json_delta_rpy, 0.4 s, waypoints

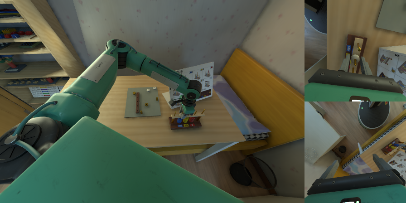R 375 -419 463, 0 0 -100, 0 100 0, 110. L 500 20 122, 0 1 -100, 85 53 0, 33. Base. Head 27 51. Camera 122 32 656, 56 29 -78, 45 -89 0

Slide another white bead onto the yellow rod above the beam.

{"right": {"position": {"x": 0.1, "y": -0.1, "z": 0.0}, "rotation": {"roll": -0.1, "pitch": -0.1, "yaw": 0.0}}, "left": {"position": {"x": -0.4, "y": 0.4, "z": 4.2}, "rotation": {"roll": 0.0, "pitch": 0.0, "yaw": -0.1}, "grip": 0.34}, "base": {"forward": -0.1, "left": 0.1, "turn_left": 0.0}, "head": {"pan": -0.2, "tilt": 0.0}}
